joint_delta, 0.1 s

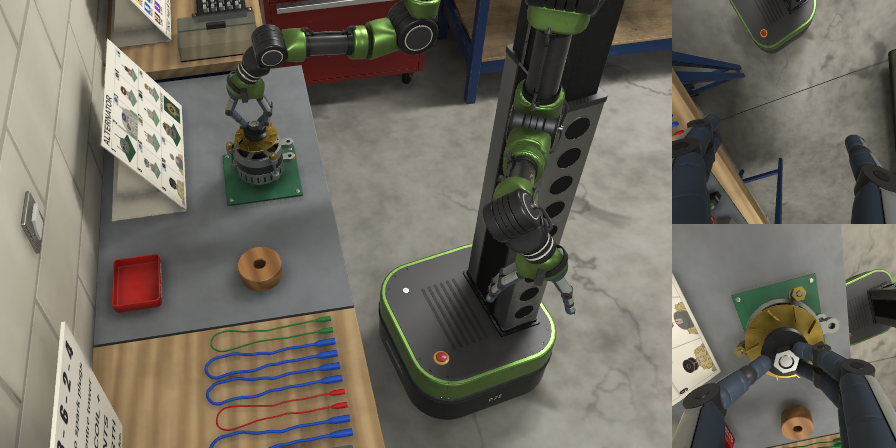R joints 5 3 96 -10 -63 -164, 542 -276 194, -3 1 -100, -94 33 4, 24, tips 0 -22 144, 12 18 146, -12 19 147. L joints 51 -14 124 -42 -106 -101, 199 481 257, 0 0 -100, -81 59 0, 126, tips 0 75 145, 12 -74 147, -12 -74 147. Torso joints 832. Base. Camera 798 1129 1439, -20 -62 -76, -94 34 -3

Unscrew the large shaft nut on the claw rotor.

R496501499481494532498t500502500i500499500m500500500 B500500500
